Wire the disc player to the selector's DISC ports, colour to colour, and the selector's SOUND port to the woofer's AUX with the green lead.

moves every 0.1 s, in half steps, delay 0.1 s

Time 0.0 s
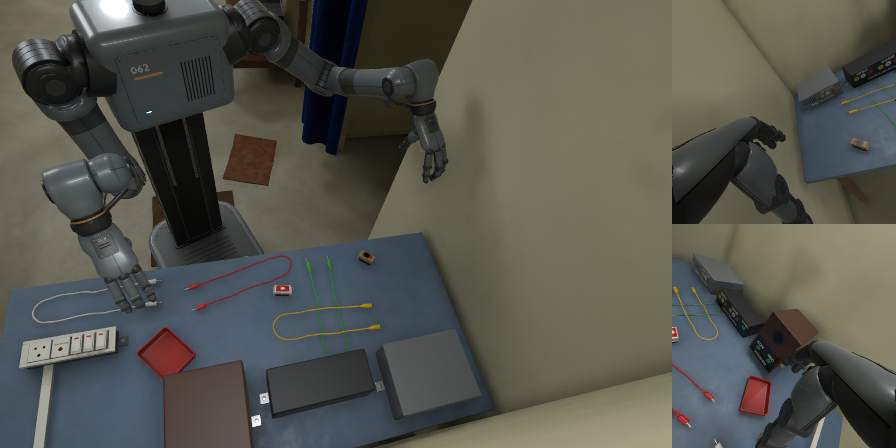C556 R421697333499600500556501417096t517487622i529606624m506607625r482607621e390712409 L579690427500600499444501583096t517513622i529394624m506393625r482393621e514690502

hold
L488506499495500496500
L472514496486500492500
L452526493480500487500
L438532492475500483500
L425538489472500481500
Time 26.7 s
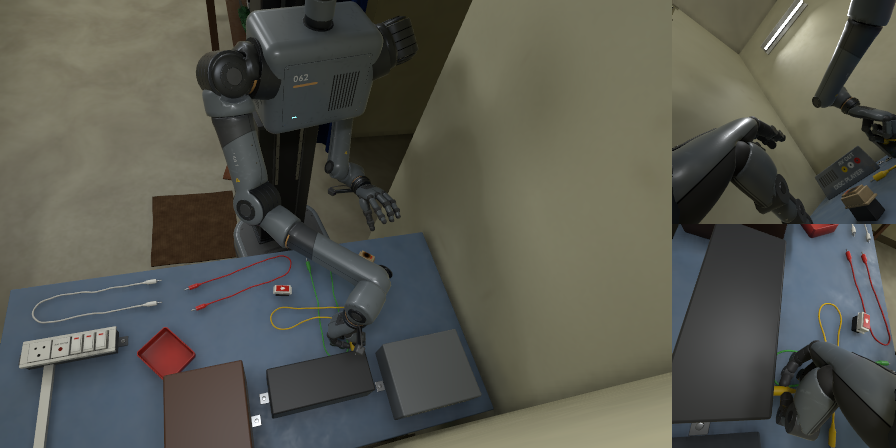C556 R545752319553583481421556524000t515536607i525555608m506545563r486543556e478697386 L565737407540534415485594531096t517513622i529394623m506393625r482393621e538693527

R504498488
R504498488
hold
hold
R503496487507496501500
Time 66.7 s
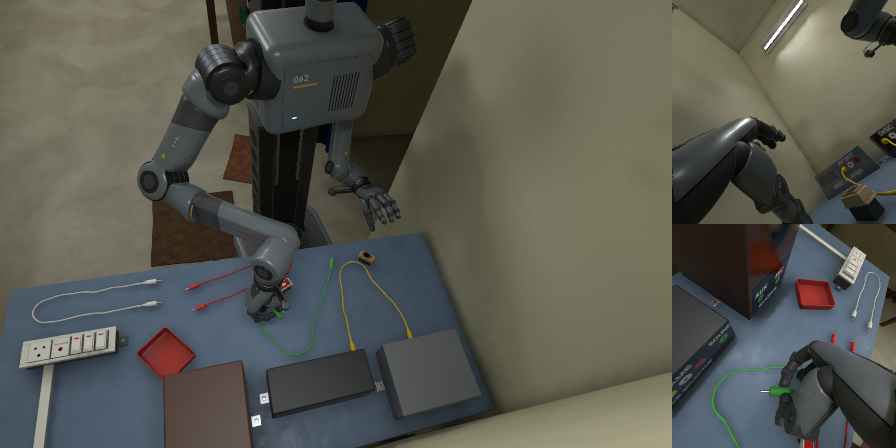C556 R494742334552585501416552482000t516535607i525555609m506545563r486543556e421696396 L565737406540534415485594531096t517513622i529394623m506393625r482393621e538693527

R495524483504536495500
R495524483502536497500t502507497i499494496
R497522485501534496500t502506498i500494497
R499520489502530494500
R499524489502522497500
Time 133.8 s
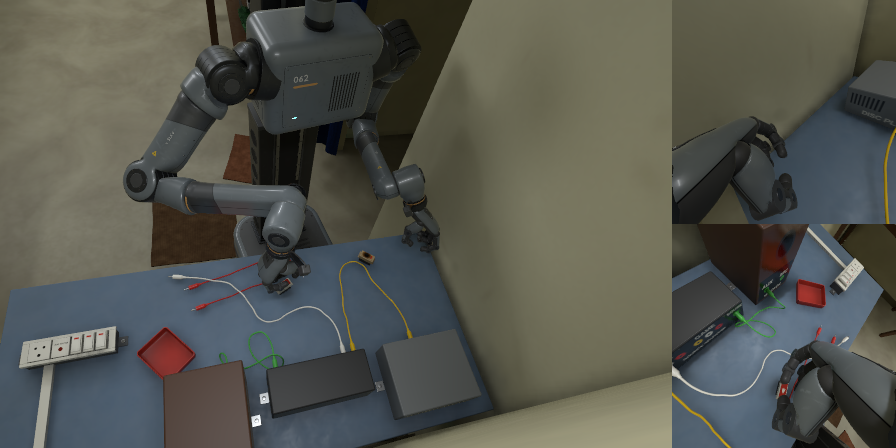C556 R501721349553583517422556471006t517530608i525562609m506544575r487540567e418689388 L591738389484593467402487513011t517473608i526434609m506456575r487460567e548712492

L502500504e507500501
L500500500500500500500e503502500
hold
hold
B499500499
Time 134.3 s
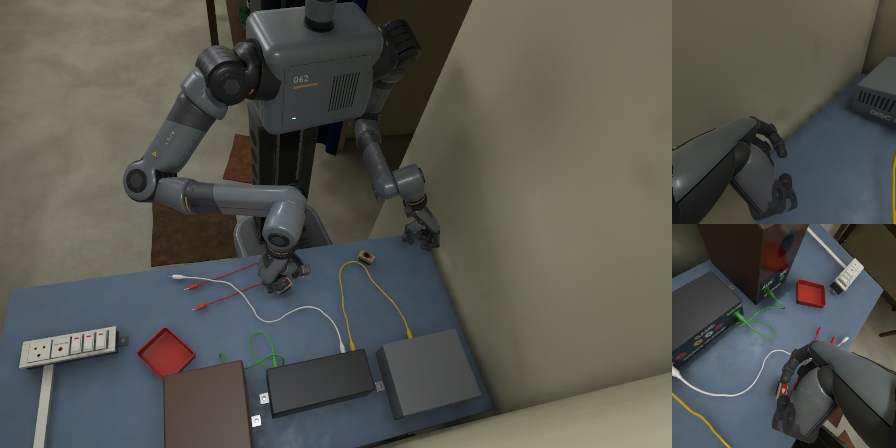C556 R501721349553583517422556471006t517530608i525562609m506544575r487540567e418689388 L591738390484593468401487510011t517473608i526434609m506456575r487460567e550712493

B494500492
B485500479
R495498503 B474501463
B464502449
L493494505 B456503439
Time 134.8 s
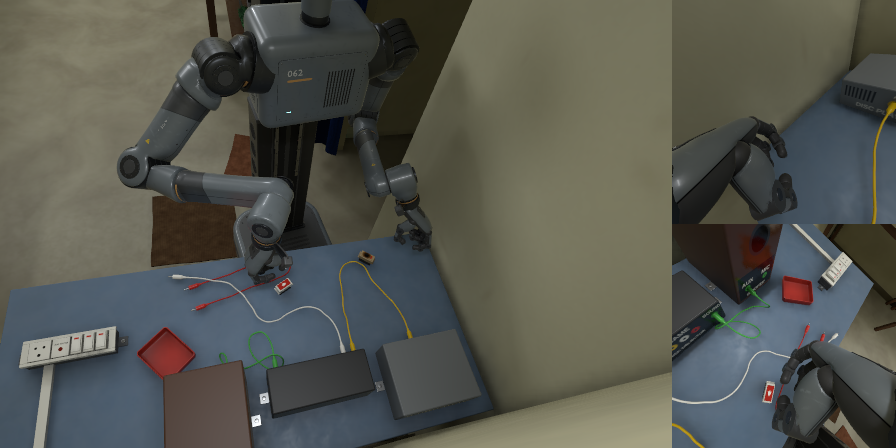C556 R490721355554583514420556477006t517530608i525562609m506544575r487540567e411689398 L583739390481593469402486517011t517473608i526434609m506456575r487460567e549712495

B450503433
R500498503 B446503429
B445504427
L502500501 B447504428
B451503434
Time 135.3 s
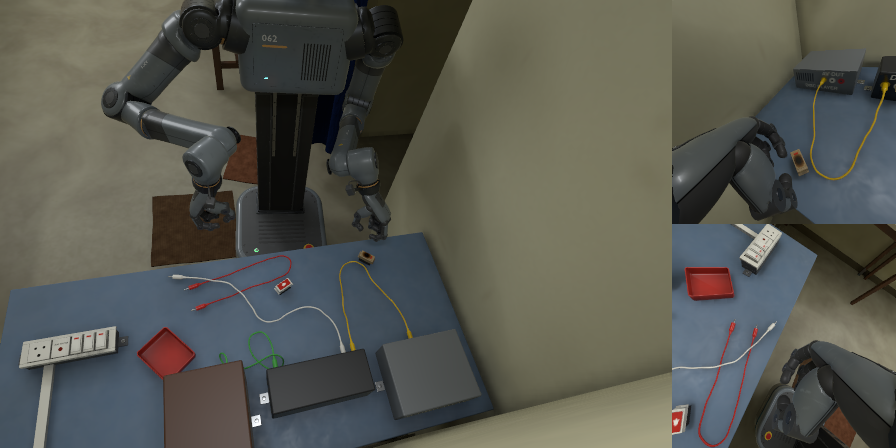C556 R451721389556583499417556498006t517530608i525562609m506544575r487540567e388689448 L550738398474593475410487542011t517473608i526434609m506456575r487460567e545712507

B456503444
B464502453
B474501466
L502502497 B485501483
R503504492 L504504495 B496501492
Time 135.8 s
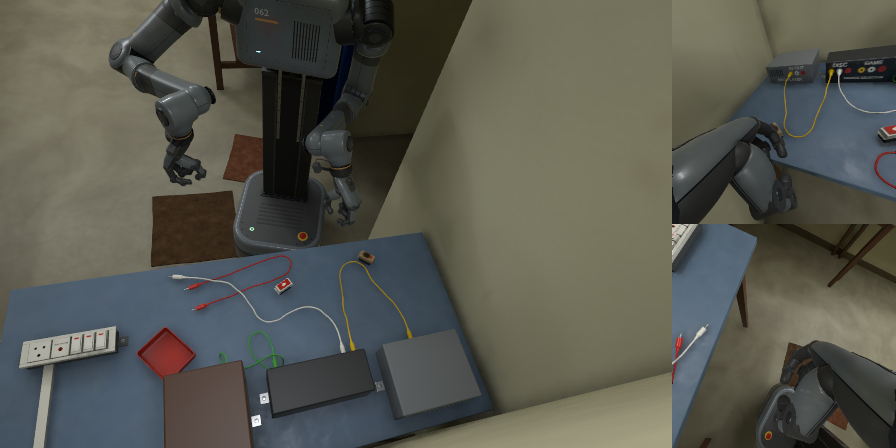C556 R431720418555583488418556513006t517530608i525562609m506544575r487540567e379689491 L530737409470593480419487557011t517473608i526434609m506456575r487460567e545712517

B506500489
B514500476
B521500460
R496500499 L496500499 B527499446
R494500501 B533498435
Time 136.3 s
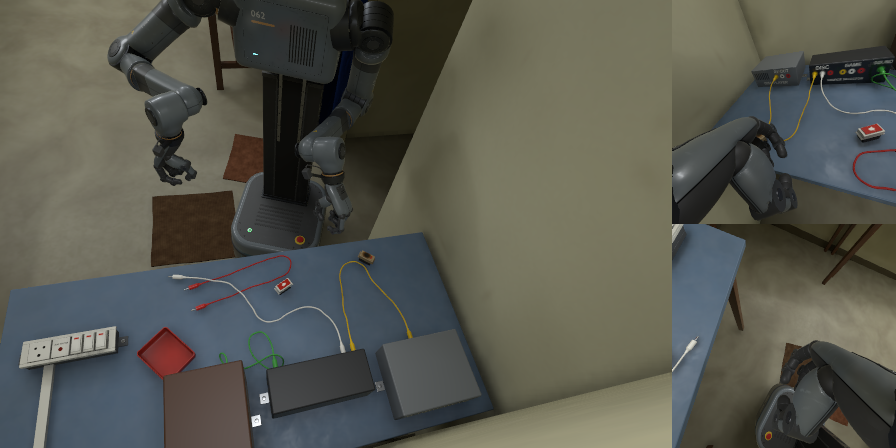C556 R423721416553583485419556519006t517530608i525562609m506544575r487540567e377689494 L521738400469593482424487563011t517473608i526434609m506456575r487460567e544712510

L497500498 B537498427
B540497425
L498500499 B542497422
B542497422
B540497425
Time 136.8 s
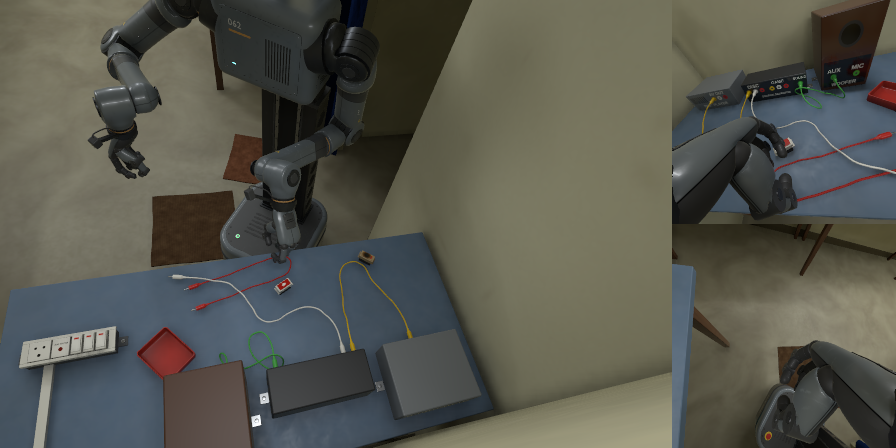C556 R393721416548583471427556540006t517530608i525562609m506544575r487540567e369689505 L483738375465593491443486581011t517473608i526434609m506456575r487460567e535712476

B537497430
B532498439
B527498452
R502498501500500500500 B520499464
R503498500 B513499477
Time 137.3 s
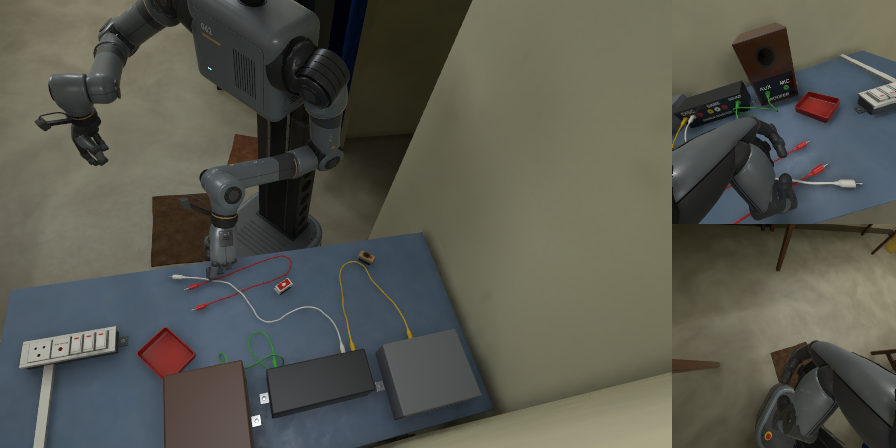C556 R368721424540583461438556555006t517530608i525562609m506544575r487540567e365689515 L446738363464593499463486592011t517473608i526434609m506456575r487460567e519712448

L504500501
R504498501
L506498502
hold
hold
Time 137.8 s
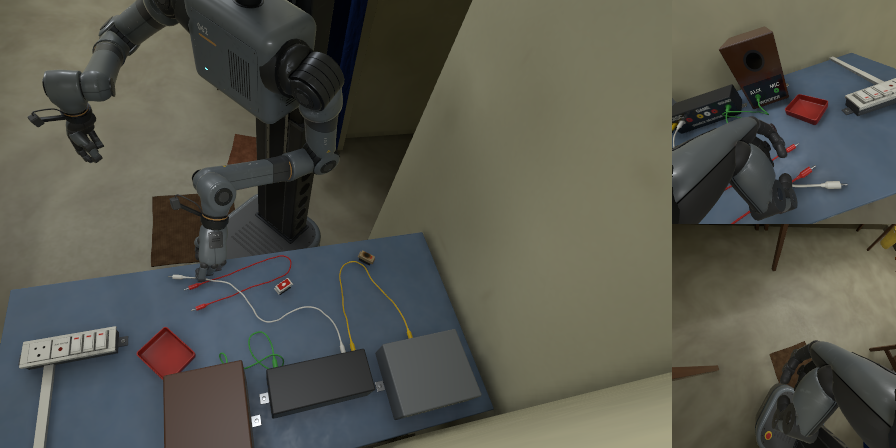C556 R366721425539583460440556557006t517530608i525562609m506544575r487540567e364689517 L443738362464593500466487593011t517473608i526434609m506456575r487460567e516712444

hold
hold
hold
L492512501e510500485
L482526501e516502470
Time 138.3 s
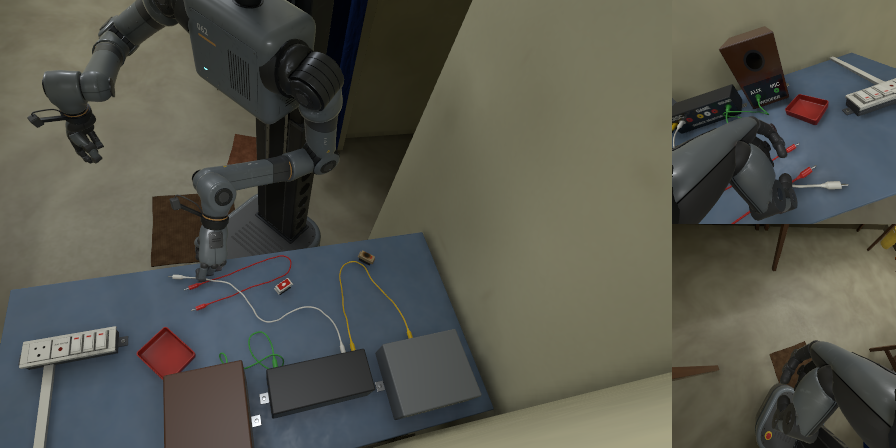C556 R365721424539583460440556557006t517530608i525562609m506544575r487540567e364689517 L442738362464593500465487593011t517473608i526434609m506456575r487460567e516712444

L476538501e518502461
L473542499500502500500e514502460
L470544499e509500459
L470544502e504500460
L470542502e494502472
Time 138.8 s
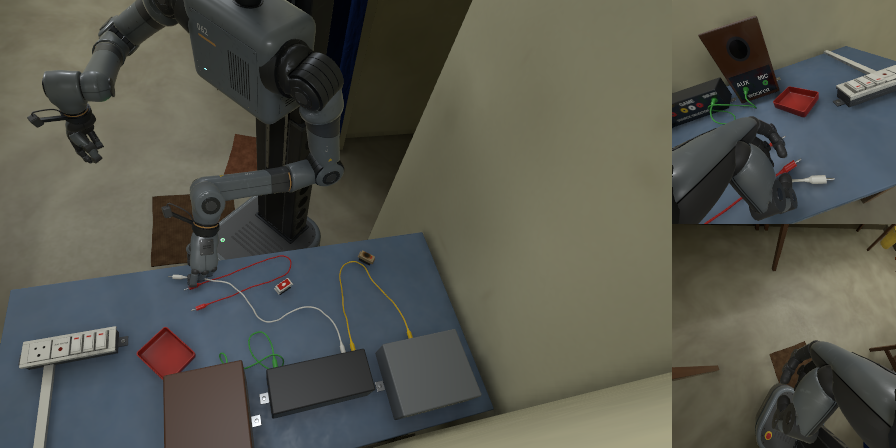C556 R365721424539583460440556557006t517530608i525562609m506544575r487540567e364689517 L435749362464593501466487593011t517473608i526434609m506456575r487460567e520713434

L468542502e484504482
L468540502e486502476
L472538501500502500500e493500467
L481534498e494498475
L490530500e495500491
